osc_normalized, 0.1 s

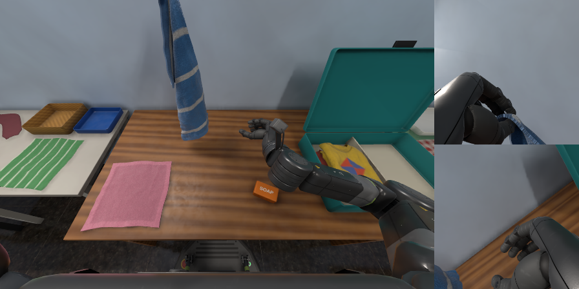R 459 -104 231, 64 64 -42, 71 -71 0, 35, tips 15 22 124, 21 71 125, 4 72 125, -13 73 122, -28 74 109. L 578 115 581, 78 11 -62, -61 -11 -78, 0, tips 15 -41 123, 21 -56 125, 4 -54 124, -13 -51 122, -28 -53 109. Base. Head 0 48. Camera 101 0 589, 62 0 -78, 0 -100 0

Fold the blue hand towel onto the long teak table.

[0.000, 0.000, 0.000, 0.000, 0.000, 0.000, 0.27, 0.000, 0.000, 0.000, 0.000, 0.000, 0.000, 0.000, 0.000, 0.000, 0.000, 0.000, 0.000, 0.000, 0.000, 0.000, 0.000, -0.003, 0.006, -0.003, 0.003, 0.074, 1.00, 0.000, 0.000, 0.000, 0.000, 0.000, 0.000, 0.000, 0.000, 0.000, 0.000, 0.000, 0.000, 0.000, 0.000, 0.000, 0.000, 0.000, 0.000, 0.000, 0.000]
